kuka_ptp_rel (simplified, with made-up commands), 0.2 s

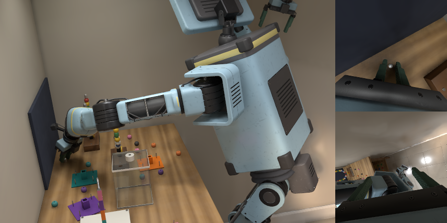R joints 162 -2 26 125 23 110 79, 31 -380 483, 35 0 -94, -77 -57 -28, 110. L joints 103 35 -107 60 -103 41 -145, 709 327 20, 50 -1 -87, -1 -100 0, 23. Torso joints 450. Base. Camera -442 1252 765, 51 -78 -37, -85 -52 -6

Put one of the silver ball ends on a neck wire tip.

L: GRIP(0.0)
